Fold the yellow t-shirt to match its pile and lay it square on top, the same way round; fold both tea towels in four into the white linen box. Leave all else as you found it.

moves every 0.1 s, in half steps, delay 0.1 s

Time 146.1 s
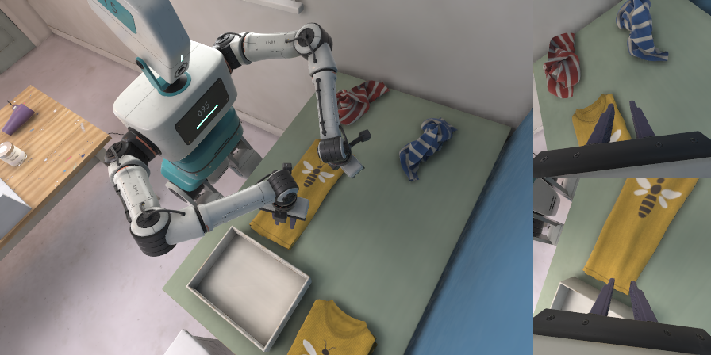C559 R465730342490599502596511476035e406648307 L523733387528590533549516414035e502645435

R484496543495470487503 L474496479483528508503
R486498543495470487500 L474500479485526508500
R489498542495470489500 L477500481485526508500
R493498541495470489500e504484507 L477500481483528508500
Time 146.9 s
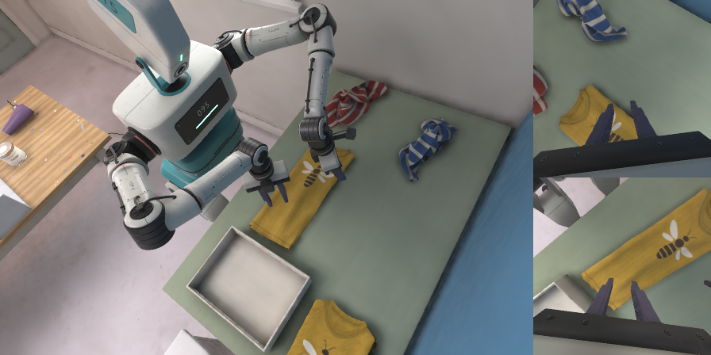C559 R462730360508599492597493522041e408643311 L512732378526596502507500400038e506642447

R511512547489472497500 L466510479500530502504
R514516548489472497500 L464512478500530502500
R516518548489472497503 L464516480500530502500
R518522547491470496500 L464518480500532500500
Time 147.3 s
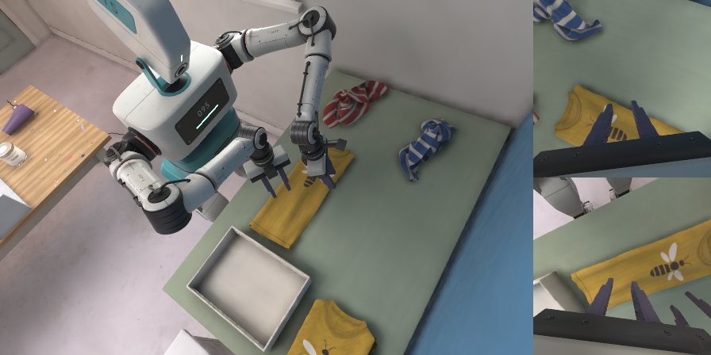C559 R464733370514598486590494543041e418643319 L504735373525597496483500401042e505644444

R520524547491470496500 L464520480500532500500
R517526545489472497500 L466522479500530500500
R516526541489472497500e536504547 L469522483500530502503
R514526534491472496500e529504542 L476522485500532502500
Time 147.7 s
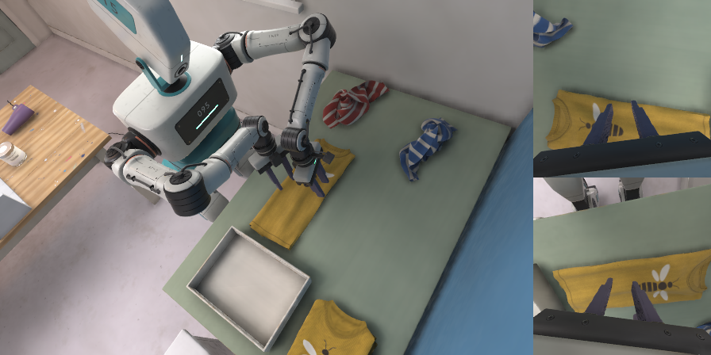C559 R468739380520596482578496563044e426644330 L497740369523597491460501408042e505646441

R513524528491472496500 L479522489499530502500
R509524519489472497500 L484522494498530500500
R505522511491476496503 L493520496500526500500
R501522506495486497500 L497520497500516500500e502508500
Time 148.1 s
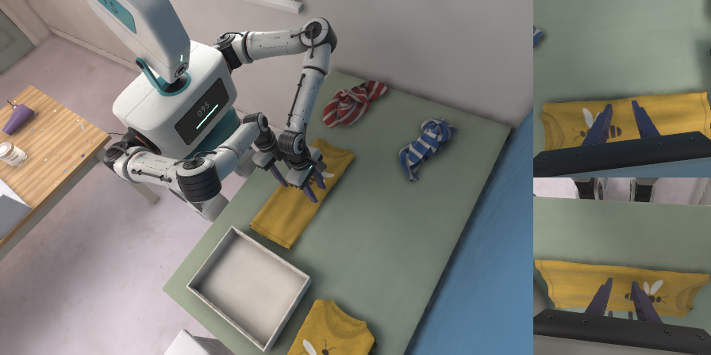C559 R470744385526594479563500578044e431646336 L493745367520597485440500420045e506649441

R500522502 L500522498e499504494
R500522500 L500522500e501510498
R500520500500500500500 L500520500e501512496
R500516500500500500497 L500516500
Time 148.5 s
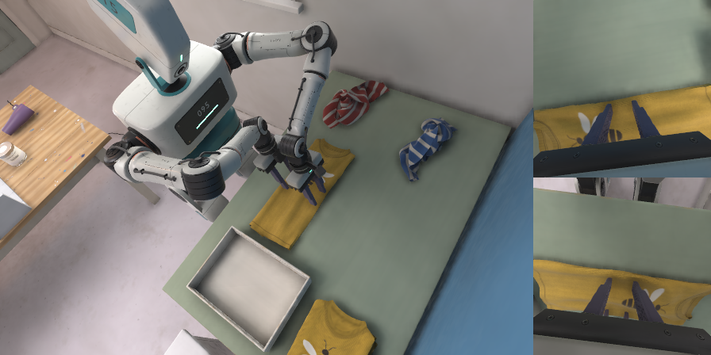C559 R471749385527594479561500579047e432649337 L493749367519597485438500421045e506651440

R500512500500500500509 L500512500
R500508500 L500508500
hold
hold
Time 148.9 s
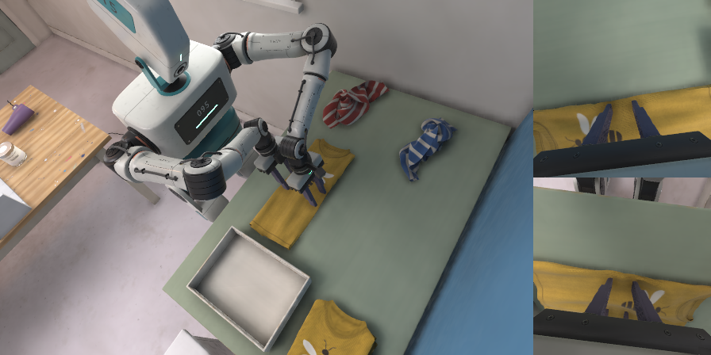C559 R471750385528594479562500579044e432649338 L493750367520597485439500421045e506652440

hold
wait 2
R498506499500500502493 L500506500500500502494
hold
hold
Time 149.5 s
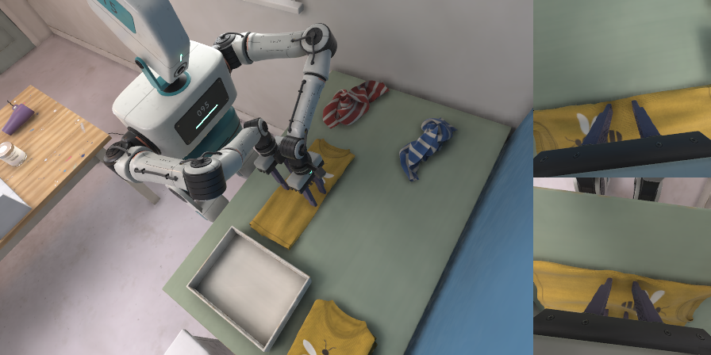C559 R471750385527594479561500579044e432649337 L493750367519597485439500421045e506652440

hold
R500506500500500500493 L500506502500500500493
hold
hold
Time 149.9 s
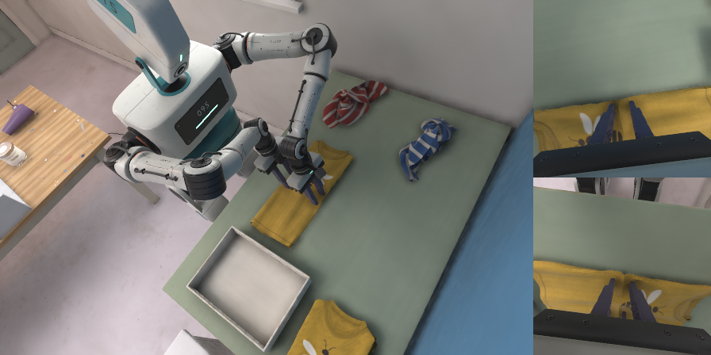C559 R471750385528594479562500579032e432649338 L493750367519597485438500421033e506652440

hold
R500506498500500502493 L500506502500500500493
hold
hold
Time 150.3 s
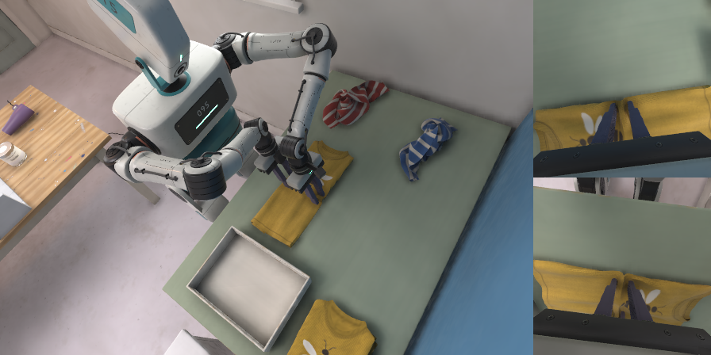C559 R471750385527594479561500579026e432649338 L493750367520597484438500421026e506652440

hold
R498506500500500500494 L500506502500500502493
hold
hold
hold
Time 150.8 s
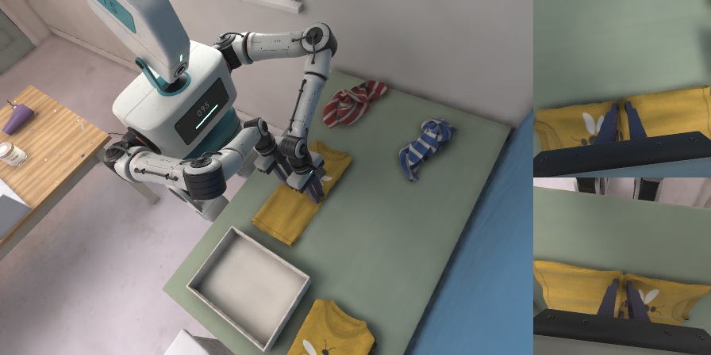C559 R471750385528594479562500579020e432649338 L493750367519597484438499421019e506652440

R498506499500500502493 L500506500502500500493
hold
hold
hold
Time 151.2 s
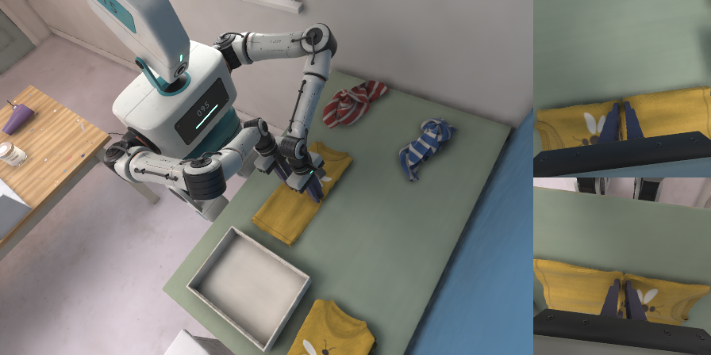C559 R471750385527594479561500579014e432649337 L493750367520597485438500421013e506652440

R500508500500500502494 L499506502500498500495
hold
L500506502500500502500
hold
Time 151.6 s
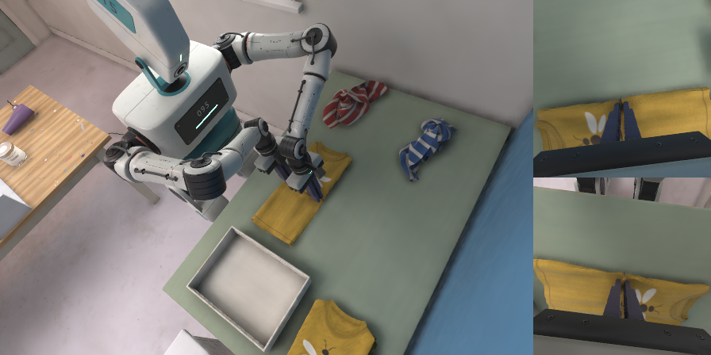C559 R471750385527594479561500579008e432649338 L493750367519597485439500421008e506652440

hold
hold
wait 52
R498496499 L500496502
R498484499 L500484502
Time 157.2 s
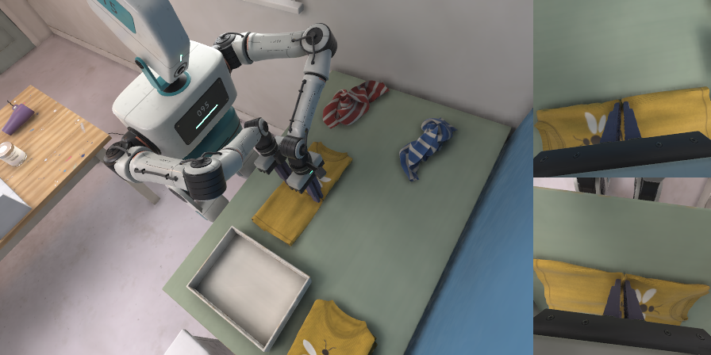C559 R471750385527594479561500579008e432649337 L493750367519597485439500421008e506652440

R498468499500498500500 L500468500
R500456498 L500454500500498500500
R500450498 L502450500
R500450500500498500500 L502452500
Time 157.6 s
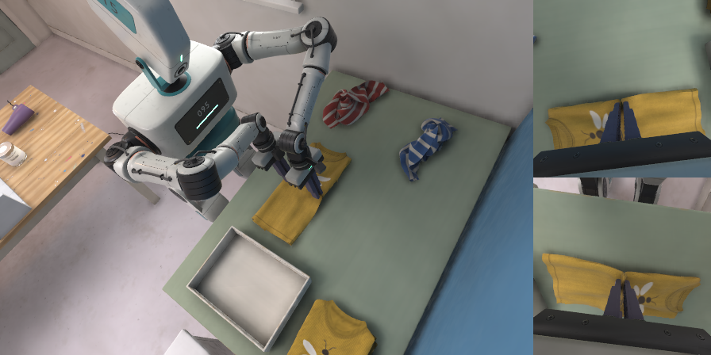C559 R470741385527594479561500579007e429644335 L493741367519597485439500420008e506647442

R500452500 L500450500e494470508
R502452500 L500452502500498500500
R502452500 L502452500
R501450498500498500500 L502452500
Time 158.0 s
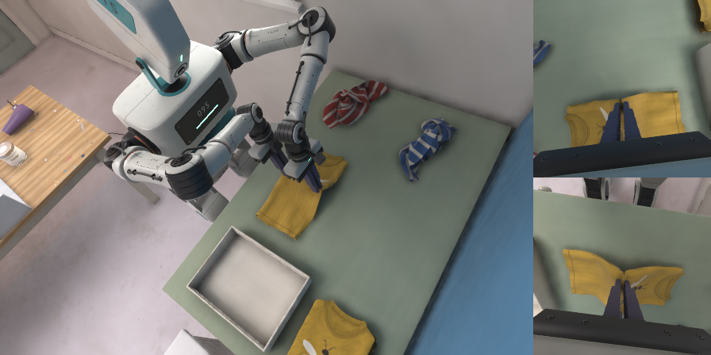C559 R470730385528594479560500580007e426638334 L494730367519597485440499420008e505641445

R500450500 L502450500
R502450500 L502448500
R504448499 L502448500e492472508
R504446499 L504446499
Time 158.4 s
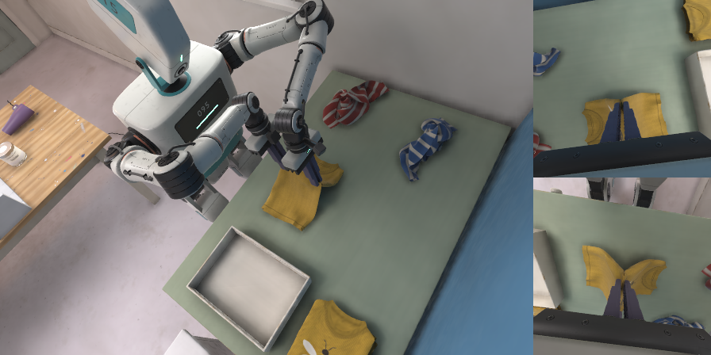C559 R471718385528594480559500581007e423633332 L494718367519597485440499420008e504636447

R502448500 L504446499
R504450499 L504450501
R508452498 L506454499
R508456498 L508458498
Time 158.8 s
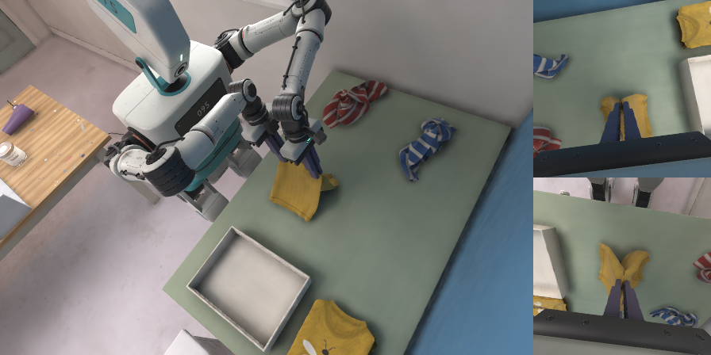C559 R472707384528594480559500581007e420628332 L495707367519597485440499420008e502632449

R508464500 L508462498
R512468499500500498500 L512466497500500498500
R520470497501500496500 L520472497e493486504
R530472495e495490503 L530474497500498498500
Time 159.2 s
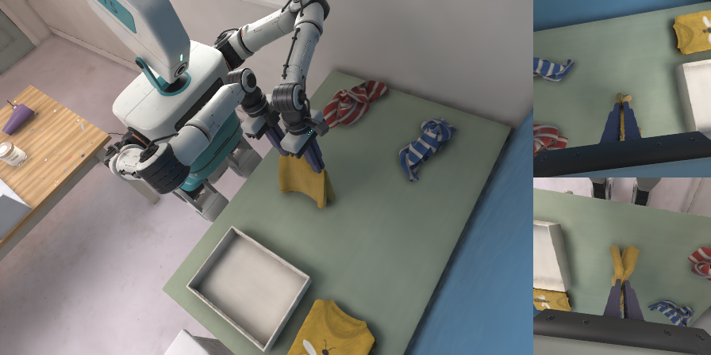C559 R475699384529594480559499581007e419626332 L498699367520597485440500420008e501630450

R540474494501500496500 L540474494
R548478495501500496500 L548478495497500497500
R554482493501500496500 L554482493
R556484493501500496500 L556484493
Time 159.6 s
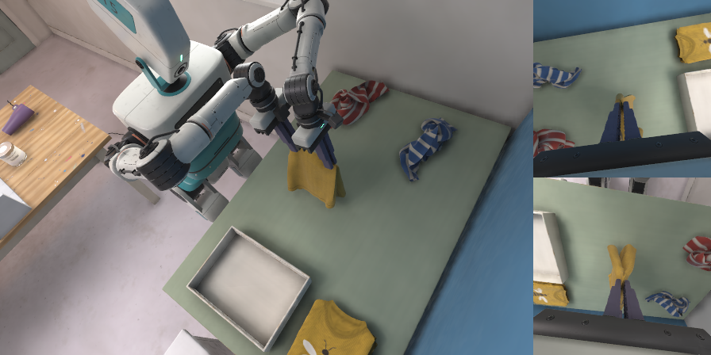C559 R485694383531593481559497580007e420626335 L508694365521596484440500420008e502630451

R546488495501500496500 L546488493500500498500
R534492496 L534492496
R518496498 L518496498
hold
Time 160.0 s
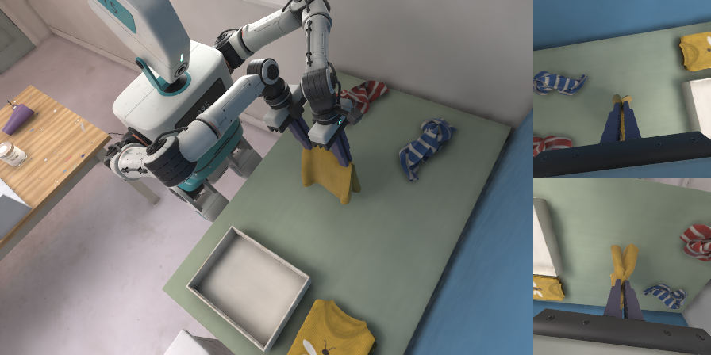C559 R493692382533593481559495580007e422627337 L516692364522596484440500420008e502631451

L500500500500500498500
hold
hold
hold
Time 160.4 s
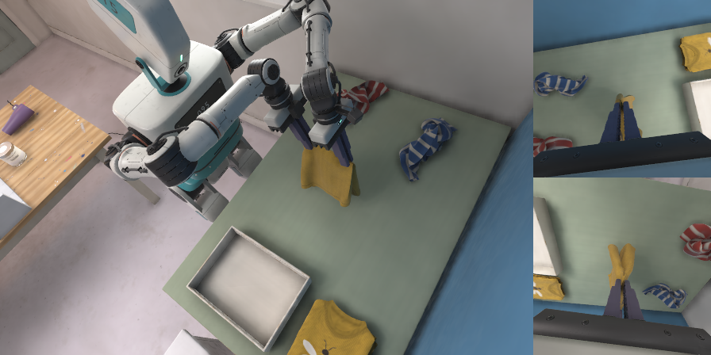C559 R493692382533593481559495580007e422627337 L516692364523596483440500420008e502631451

hold
hold
hold
hold
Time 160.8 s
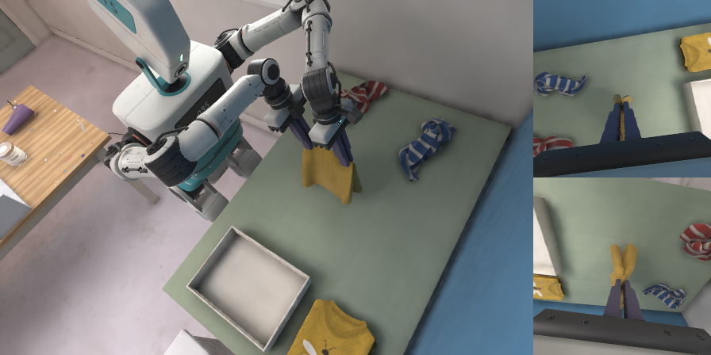C559 R493692382533593481559495580007e422627337 L516692364523596483440500420008e502631451

hold
hold
hold
hold
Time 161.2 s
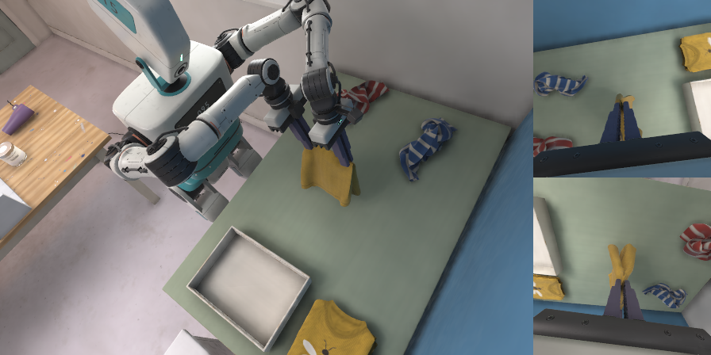C559 R493692382533593481559495580007e422627337 L516692364523596483440500420008e502631451

hold
hold
hold
hold
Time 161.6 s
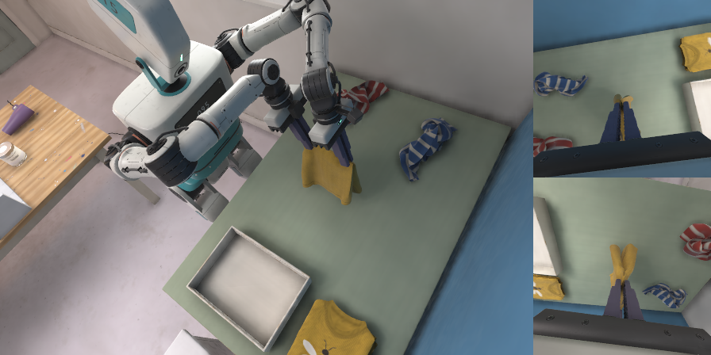C559 R493692382533593481559495580007e422627337 L516692364523596483440500420008e502631451

hold
hold
hold
hold
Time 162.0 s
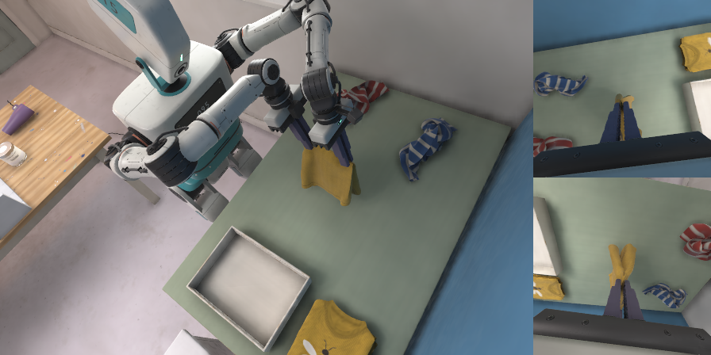C559 R493692382533593481559495580007e422627337 L516692364523596483440500420008e502631451

hold
hold
hold
hold
hold
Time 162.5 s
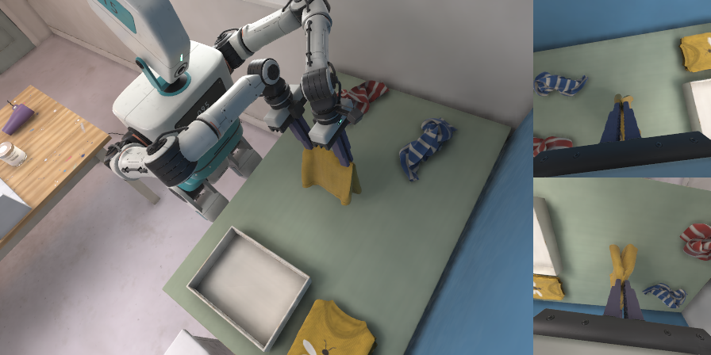C559 R493692382533593481559495580007e422627337 L516692364523596483440500420008e502631451

hold
hold
hold
R502500501502500500500 L502500501
R520500505503500497500 L520500505501500498500
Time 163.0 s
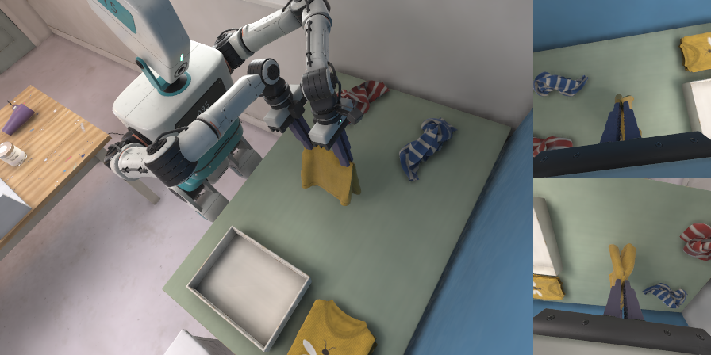C559 R493692382533593482559495580007e422627337 L516692365523596483440500420008e502631451

R540500513504502493500 L540500513503500495500e500498508
R563500522505502488500 L563500522504500491500e503500514
R576500527509502486500 L576498527503502489500e506504515
R578500524509502486500 L578502526505502486500
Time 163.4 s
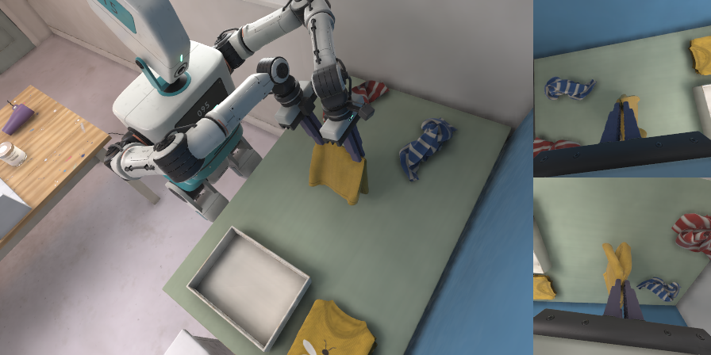C559 R506692386540591486560486579007e427630342 L529692369528595486440506420008e503631453

R573502521508502484500 L573502521505500486500
R566500519510500481500 L566500519505500486500
R561500516510500483500 L561502516505502486500
R555502514510502483500 L555502514505502486500
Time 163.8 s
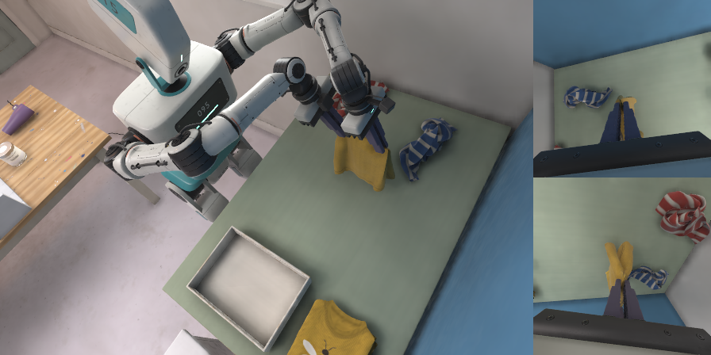C559 R520692391549587492558474577007e431635346 L544693373537592489440515421008e504633454

R548504511510502483500 L548502511505500486500
R541502507510502483500 L541502507505500486500e496496493
R534502504510502483500 L533504502505500486500
R529504499508502484500 L527502500505502486500
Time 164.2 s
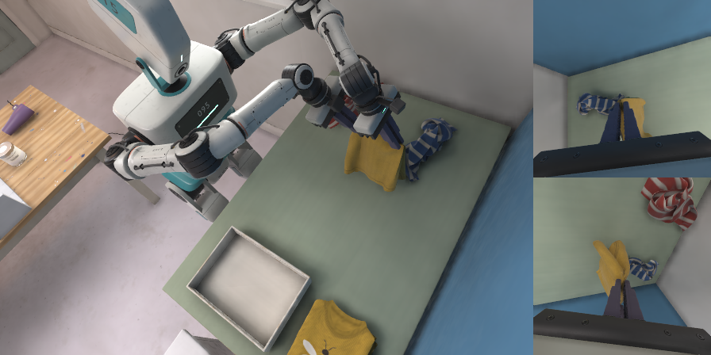C559 R530693393560580497556461573007e432638346 L553693375546588493442524422008e504633453

R522506499509500486500 L520506497505502486500
R514514497507500488500 L513516495505500488500
R506526492506502490500 L506526492505500488500
R501542487504502493500 L502542489506502490500
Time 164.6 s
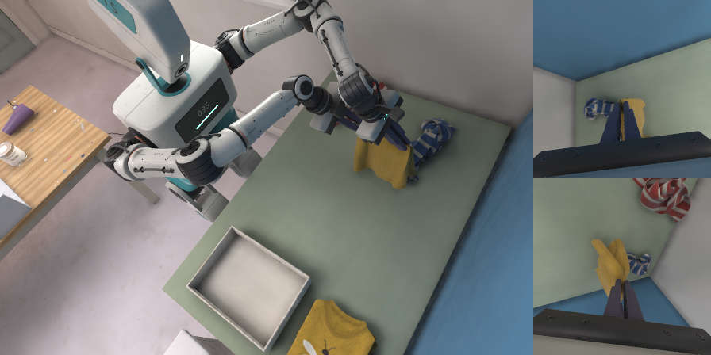C559 R533697392567575501552452571007e432641342 L557697374554584496444532424008e504635450

R498552484503502495500 L499554486504502493500
R495544479501500496500 L497544478503500495500
R491528471 L493528471
R486516460e484498469 L486514458498500500500
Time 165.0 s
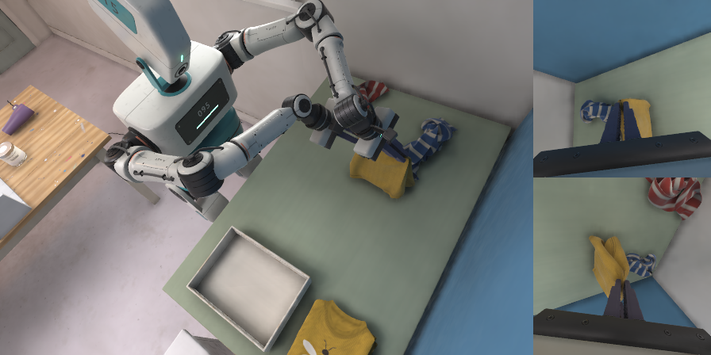C559 R532706387569572502551450570007e430645336 L556706369557582498445537425008e504639444

R484512450 L481512449496502501500
R481512449 L481512449495502503500
R482516451 L482516453495500503500
R483522457 L483520457495500503500e488512466
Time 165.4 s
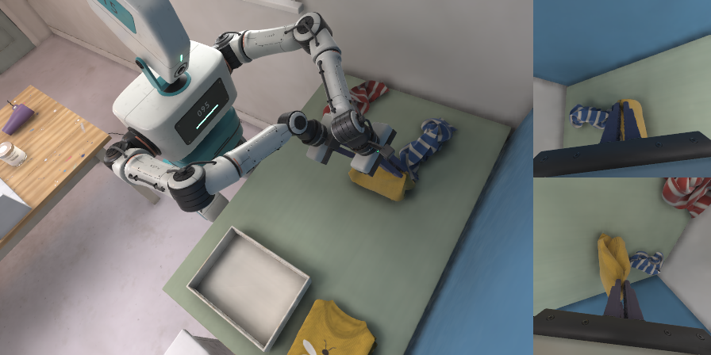C559 R529709376569572502551450570007e425645328 L552709359555583495444533424008e501642435

R484526461 L484526461493500504500e491514469
R485530463 L485530463491500506500e495520479
R485532463 L483534463491500506500e495522479
R483536465 L485534464491500504500
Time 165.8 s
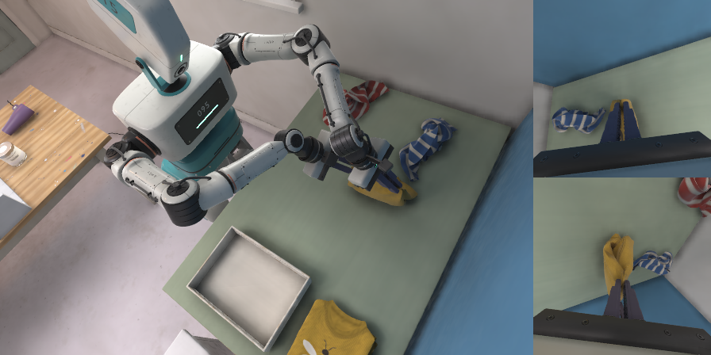C559 R525715367569572501551450570007e421648321 L548716350552585491443526422008e499646429

R483536465 L483536465493502504500
R483536465 L485536464493502506500
R483536465 L483536465491500506500
R483536465 L481536465491500506500
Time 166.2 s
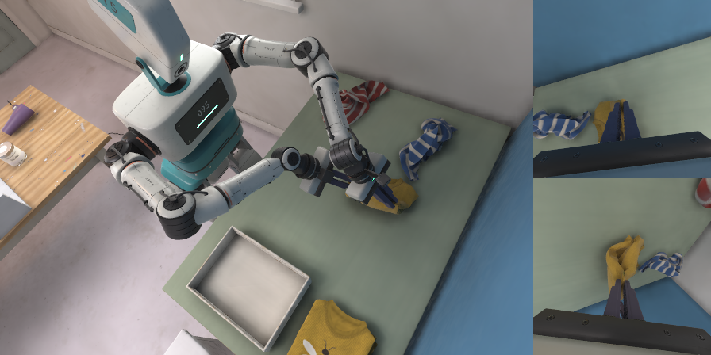C559 R521724359569572502551450570007e417652316 L545724342548587485441519421008e498652424

R483534465500502500500 L481534465491500504500
R482536467 L481534465491500504500
R480536468 L481534465493500504500
R479536466 L481534465493500504500
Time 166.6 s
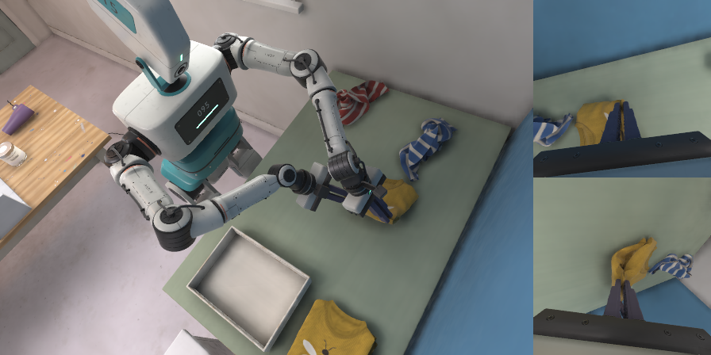C559 R517732352569572501552450569007e413657311 L541732334545587480441512420008e496658420

R481534465 L481534465491502504500
R480532468 L482532467491502504500
R479532466498500499500e477512483 L480532468491500506500
R477530464 L477530464493500506500
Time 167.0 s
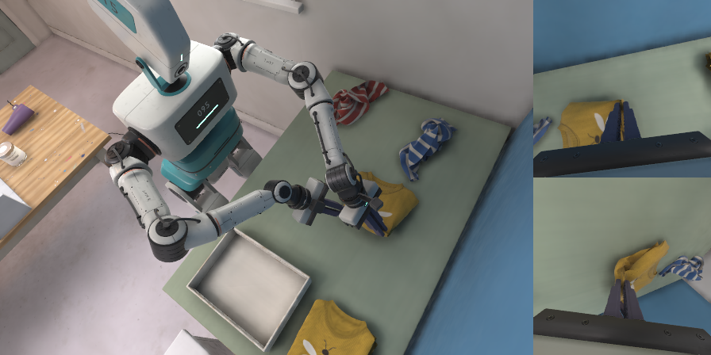C559 R513739344569572501551450570007e408661306 L537739327541588475440505420008e493664416

R477528464 L475528463493500504500e477518473
R475526463500502500500 L475526463490500502500
R475522463 L477522464492500502500
R480518470 L480518470495500503500
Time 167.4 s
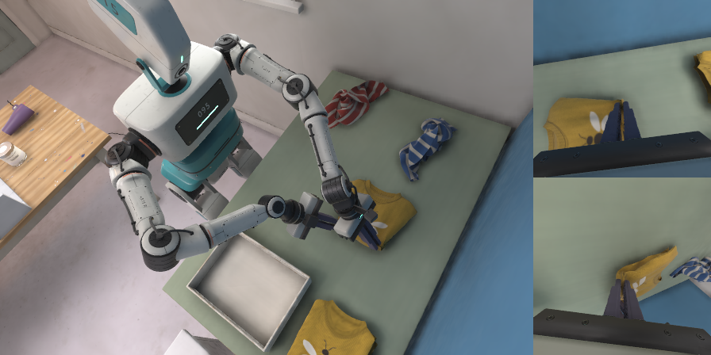C559 R508745336570572500552450570007e402664302 L531745319539587470440499420008e487669410

R485514479 L484512477495500503500
R491508490 L491506490
R497502497
hold
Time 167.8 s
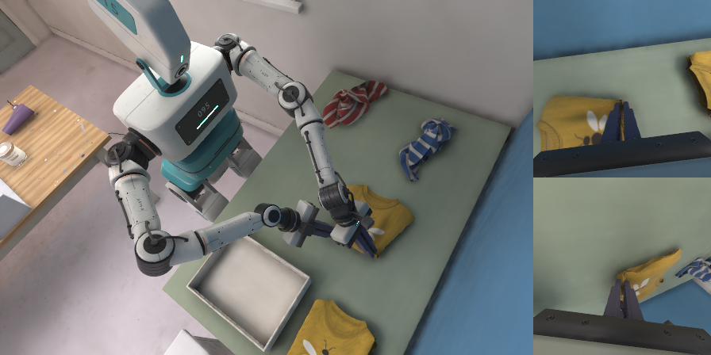C559 R506746333570572500552450569007e399665301 L529747316538587468440496420008e485671409

hold
R500500500500500498504 L502500500500500500503
hold
R500500500500500500515 L500502500500500500515
hold
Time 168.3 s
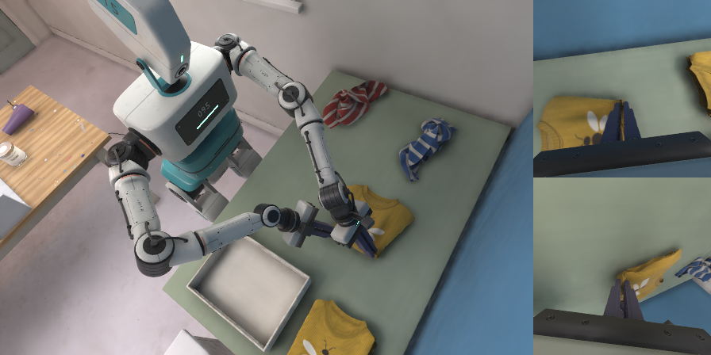C559 R505746333570571500551450570007e399666301 L529746316538587468440496420008e485671408

hold
L500500500
hold
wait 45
R496496499500500500504 L499494502500500500504
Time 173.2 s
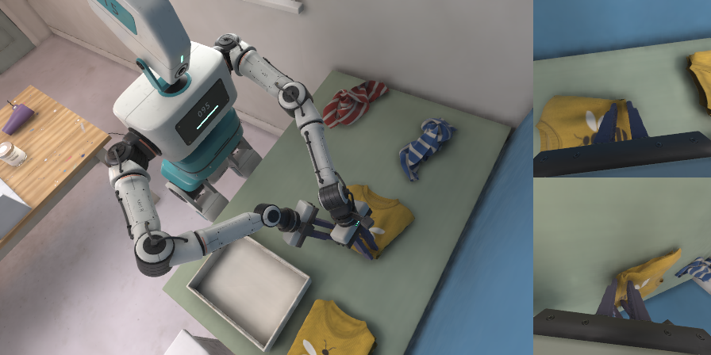C559 R506746333570571500551450570022e399666301 L529747316538587468440496420023e485671409

R485486499 L493482506
R473472500500500500508 L486466512500500500507
R461460501 L478452518
R465464500 L481456517
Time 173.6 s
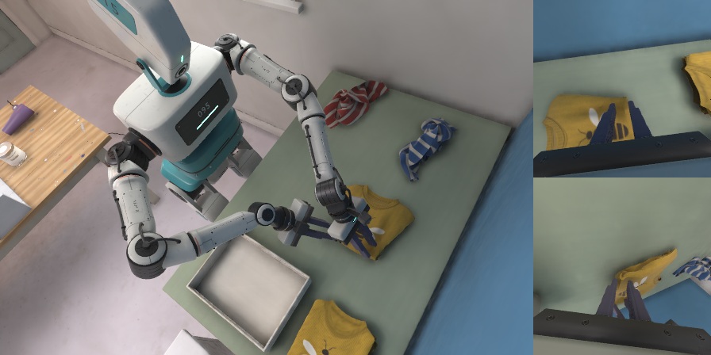C559 R500741333570571500551450570030e393662298 L526740318538587468440496420030e490665413

R484482500 L490478511
hold
hold
hold
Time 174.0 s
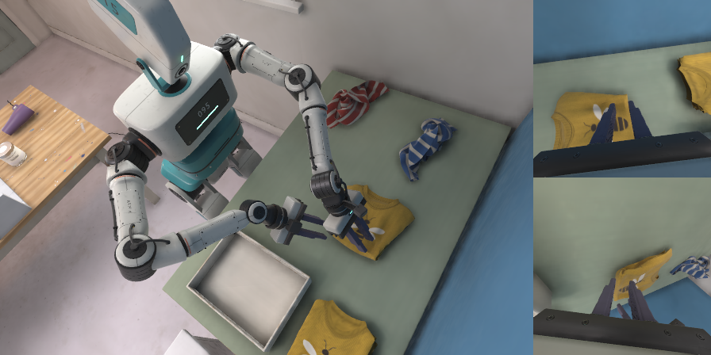C559 R498738333570571500551450570030e391661298 L525737320538587468440496420030e491662414

hold
hold
R502496510499500504500 L511496510
R505492521499502506500e526474512 L524492523502500500503
R510486533500502508500e535470518 L542488537
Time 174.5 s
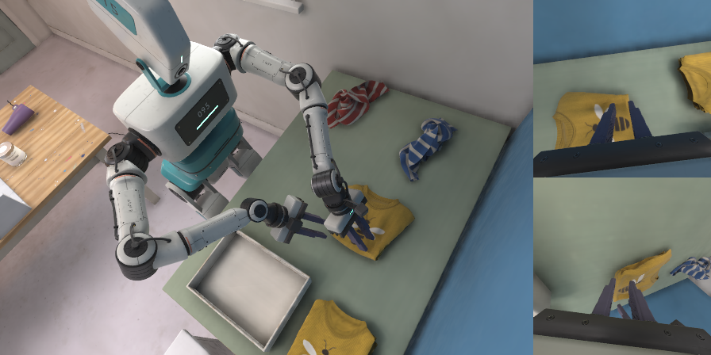C559 R498737335568573499553451569030e394658299 L527736322538587468440497420030e493661416

R511484538501502512503 L551486547
R512482540501504514500 L554484553500500498500
R510480543499504515500 L554484553501500498504e530482546
R510480543499502515500 L554484553e525482543
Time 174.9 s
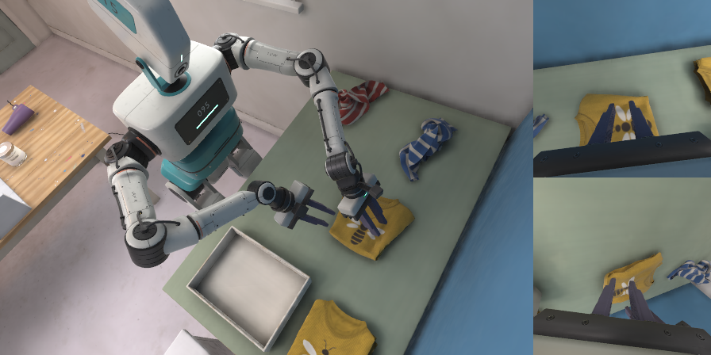C559 R501734344561579498559457568033e403651305 L539733333539587469440498420034e500658427

R512482542501502514500 L554482553e524484548
R512482542501502512500 L554484553502500500500
R510480543501502512500 L553484551
R510480543501502514500 L553484551501500498503
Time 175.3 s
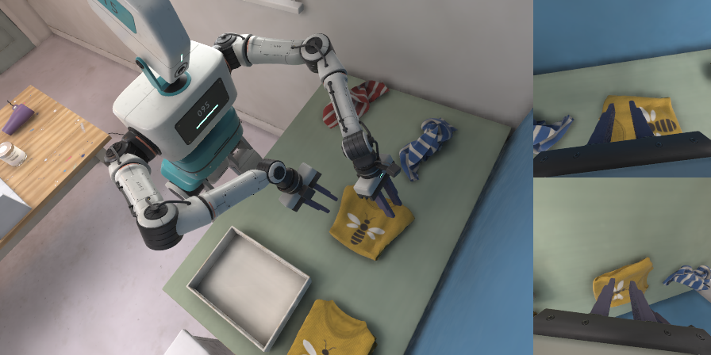C559 R503729354552585497564463567033e412647312 L551729345539587469440499420034e505656437

R512482540501502514503 L553484551
R510486533500502510500 L543488541
R506490523499502506500 L529492528
R503494512 L514496515
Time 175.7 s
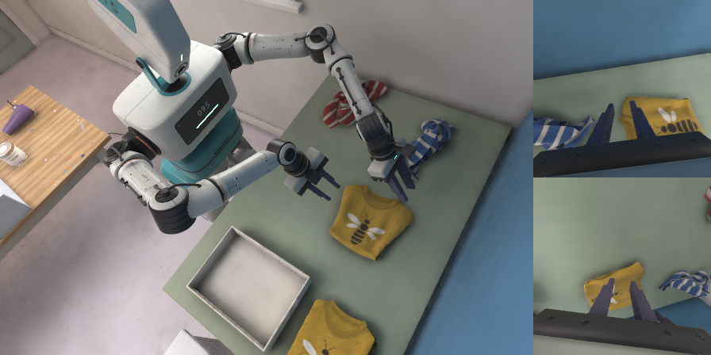C559 R505726361545589497568468566036e418645319 L560726354540586469440499420037e508655444

hold
L500500500
hold
hold
hold
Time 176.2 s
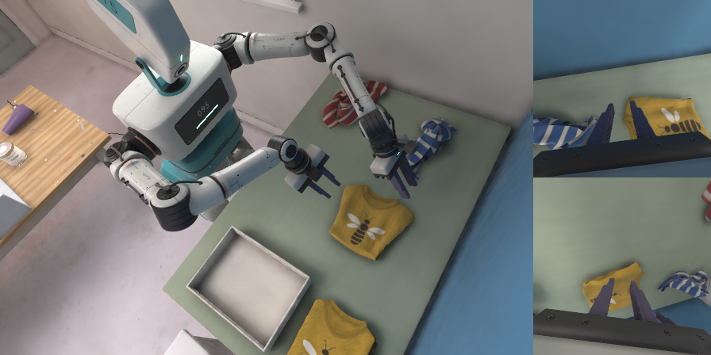C559 R505726362545589497568468565036e418644319 L561726355540586470440500420037e508655445

R500502502507506502500 L501502498
R503502503513512503500
R505504505519518504500 L501504496
R506506507523524503500 L501506496
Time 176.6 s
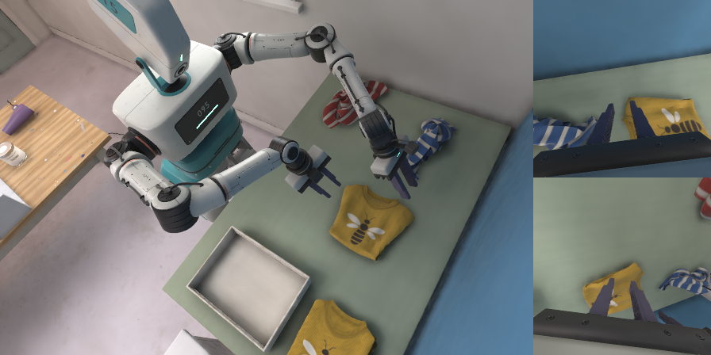C559 R506726362543590501574464556036e418646318 L561726354540586470440500420037e508656444

R504508507526526504500 L501508494
R506508507526526504500 L502508493
R506508509526526504500 L502508493
R508508508526526504500 L503508495
